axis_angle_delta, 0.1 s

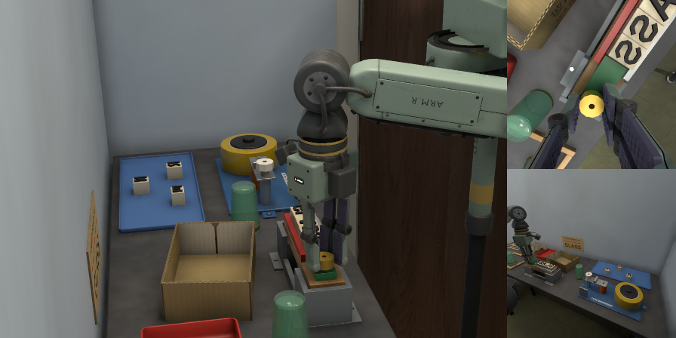R 558 248 99, 0 0 -100, -91 -43 0, 25. Base. Camera 881 1225 649, -21 -90 -38, -97 24 -4

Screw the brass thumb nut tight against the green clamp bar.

position: 0.0 0.0 0.0; rotation: 0.00 0.00 -1.00 29.1; gripper: 2.0
